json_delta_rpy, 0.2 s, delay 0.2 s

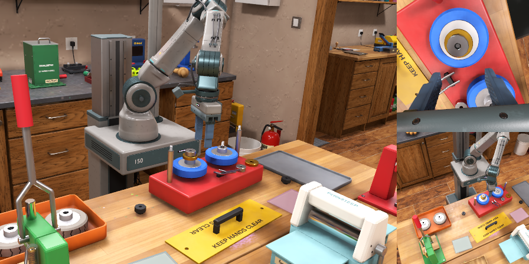R 448 -22 169, 0 -1 -100, -96 29 -1, 60. Base. Camera 1319 -788 599, -72 61 -33, 63 77 7

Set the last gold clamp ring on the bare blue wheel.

{"arm": {"position": {"x": 3.2, "y": 16.9, "z": 1.1}, "rotation": {"roll": -0.1, "pitch": 0.0, "yaw": 7.8}}}
